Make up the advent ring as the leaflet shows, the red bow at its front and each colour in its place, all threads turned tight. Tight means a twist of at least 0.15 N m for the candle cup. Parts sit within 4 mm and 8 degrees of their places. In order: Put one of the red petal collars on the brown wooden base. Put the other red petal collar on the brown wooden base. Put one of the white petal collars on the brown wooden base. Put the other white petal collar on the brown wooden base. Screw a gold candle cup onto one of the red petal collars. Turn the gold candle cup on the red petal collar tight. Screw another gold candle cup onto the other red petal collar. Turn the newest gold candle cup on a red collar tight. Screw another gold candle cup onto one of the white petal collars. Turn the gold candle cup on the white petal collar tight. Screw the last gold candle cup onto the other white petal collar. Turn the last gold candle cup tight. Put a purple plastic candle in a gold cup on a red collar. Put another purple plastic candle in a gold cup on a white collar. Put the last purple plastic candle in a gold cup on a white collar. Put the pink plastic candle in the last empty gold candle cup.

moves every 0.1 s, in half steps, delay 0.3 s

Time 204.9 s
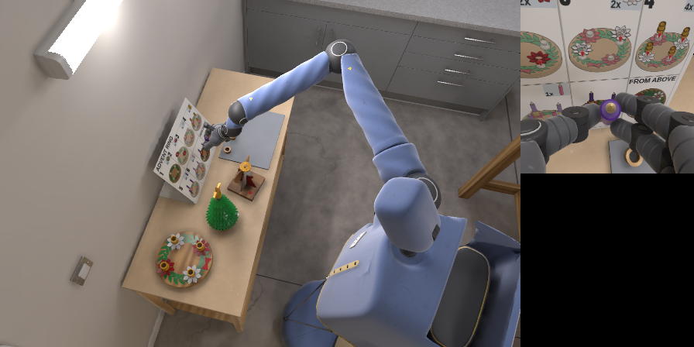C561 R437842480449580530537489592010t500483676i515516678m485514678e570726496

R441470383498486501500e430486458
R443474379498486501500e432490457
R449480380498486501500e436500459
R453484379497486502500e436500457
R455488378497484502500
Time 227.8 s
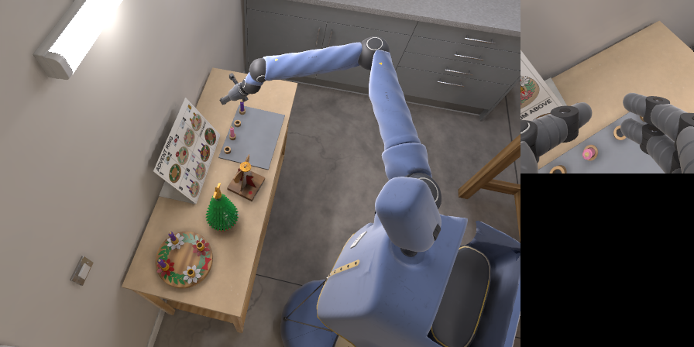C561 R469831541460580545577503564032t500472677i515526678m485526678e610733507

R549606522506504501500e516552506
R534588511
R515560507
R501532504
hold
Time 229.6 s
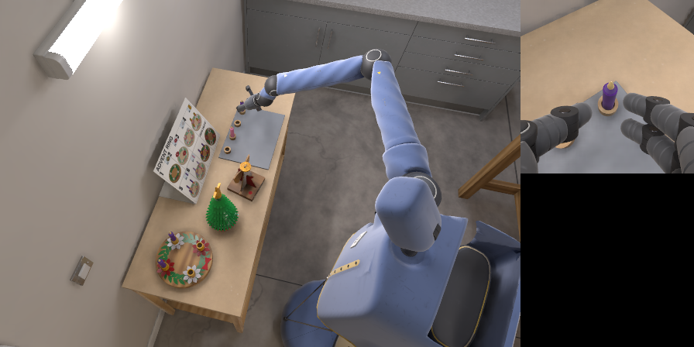C561 R483865557463578550581500559032t500472677i515526678m485526678e614747508

R487524516
R489520512
R491518508
R493514507
R495506503
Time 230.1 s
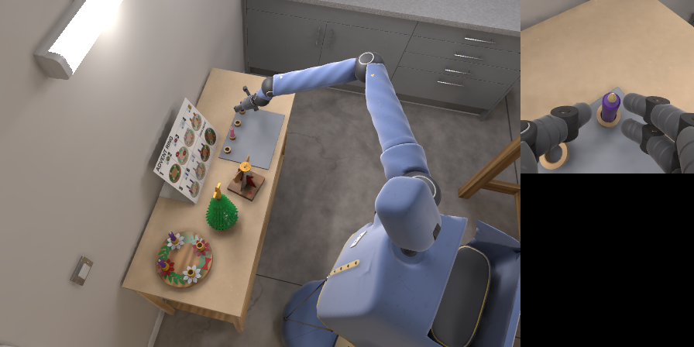C561 R479872562463578550580500560032t500472677i515526678m485526678e608751508

hold
hold
Rt500505500i500495500m500496500
Ri500494500
Rt500505500m500496500
Rt500505500i500494500m500496500
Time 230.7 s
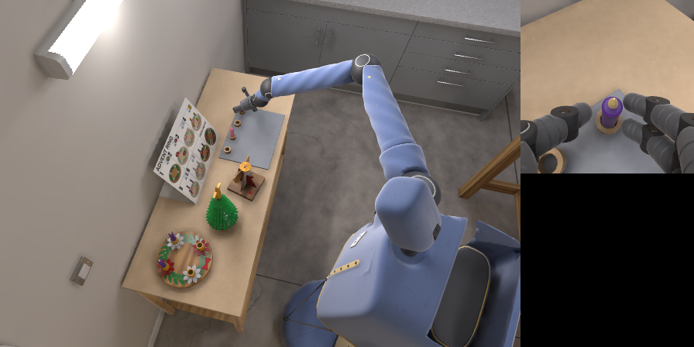C561 R478875563462578550580500560030t500473677i515526678m485526678e606752508

Rt500505500i500494500m500496500
Rt500505500i500494500m500496500
Rt500505500i500494500m500496500
Rt500500499i500499499m500496500
Rt500500499m500496500
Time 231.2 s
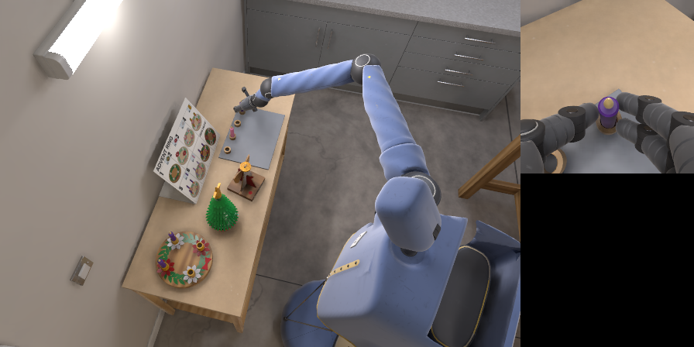C561 R478875563462578550580500560015t500480677i515517679m485519678e606752508

Rm500496500
Rm500495500
Rm500501500
Rt500503499i500497499m500499499
Rt500506498i500495498m500497498
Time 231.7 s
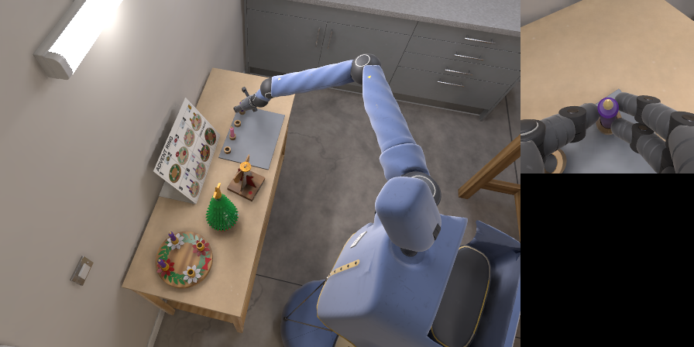C561 R478875563462578550580500560013t500480676i515517678m485515678e606752508

hold
Ri500496499
hold
Ri500496499
hold
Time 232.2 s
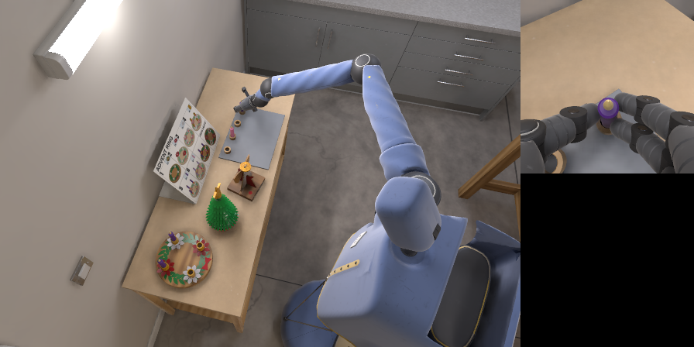C561 R478875563462578550580500560011t500481676i515516678m485514677e606752508

R501494497t500505498i500495498m500496499
R501478497
R501460497
R494442499502498499500
R484428499t500506498e487468499
R469408490502494496500i500494498e479462498
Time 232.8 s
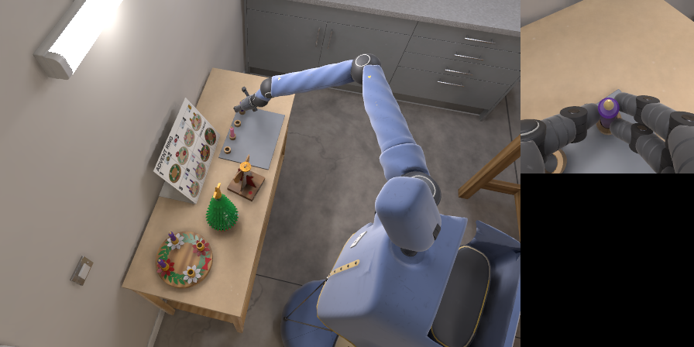C561 R478873563462578550580500560011t500482676i515516678m485514677e608751508

R455392480502492496500m500496499e477456494
R448386460502488496500t500506498
R448390439501488497500
R449400419501486497500
R450412406501486497500
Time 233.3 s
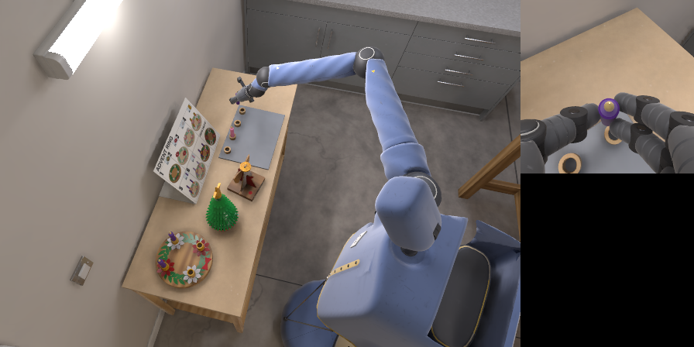C561 R470851561461578549577498564010t500482676i515516678m485514677e605739507

R452424395499486496500e468462488
R453434386498484497500e465462488
R456442380498484497500
R457448374501484497500
R460456375501484497500
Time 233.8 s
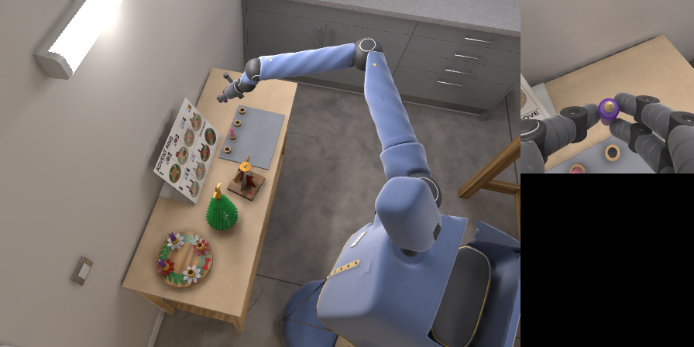C561 R458829541457578545569496572010t500482676i515516678m485513678e601730505

R463462372498482497500e455474485
R465466369498482497500
R467468367501482497500
R467474365501482497500
R470480368499482498500e446484479
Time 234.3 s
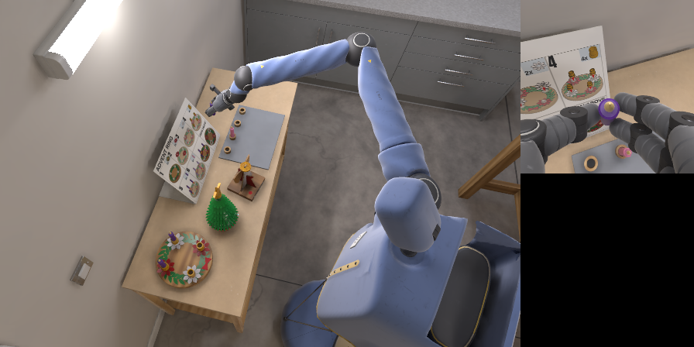C561 R447816506452580537556495583010t500482676i515516678m485513678e589720501

R470484365498482497500e445482477
R472486364499480498500e443484474
R473490363499480498500e443488474
R476494363499480498500e438492470
R477496365499482498500e438494470
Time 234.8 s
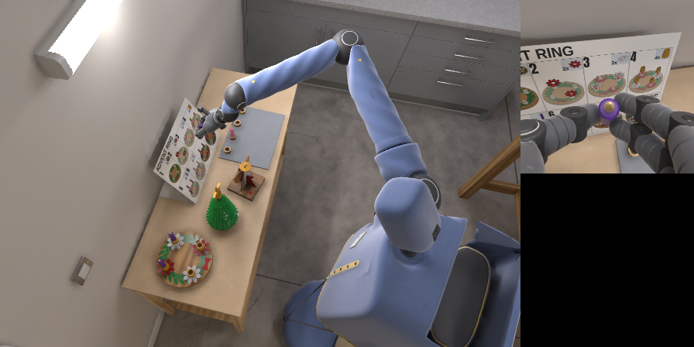C561 R438811472448581529541494591010t500482676i515516678m485513678e574714495

R479500364499482498500e437498468
R479502364499480498500e435502465
R482508364497480499500e435502462
R483512363497482499500
R484514365497482499500
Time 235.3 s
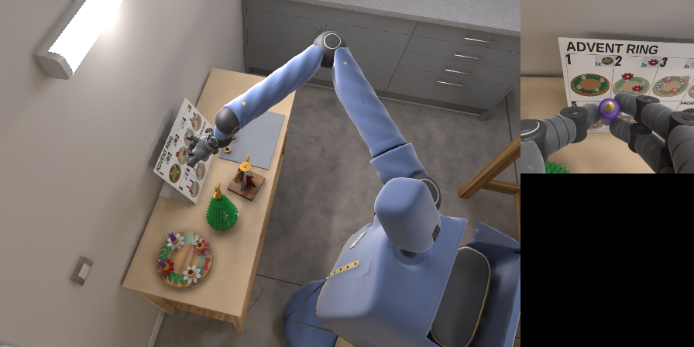C561 R431811436445581520525493597010t500482676i515516678m485513678e556711485

R485518362498482501500
R487522365498482501500e433514452
R493526366497482499500
R496532367497484499500
R497538369497484499500
